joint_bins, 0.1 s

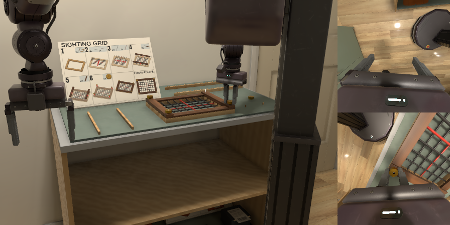R joints -9 109 -75 131 -6 -22 -155, 104 -398 61, 0 -1 -100, 95 -31 0, 24. L joints 107 60 -128 103 -65 3 -111, 450 329 161, 0 0 -100, -88 -47 0, 110. Torso joints 830. Base. Camera -15 939 463, 26 -91 -32, -96 -27 0

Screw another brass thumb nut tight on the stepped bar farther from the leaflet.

131 128 124 128 130 127 170 1 128 128 128 128 128 128 128 255 128 128 128 128
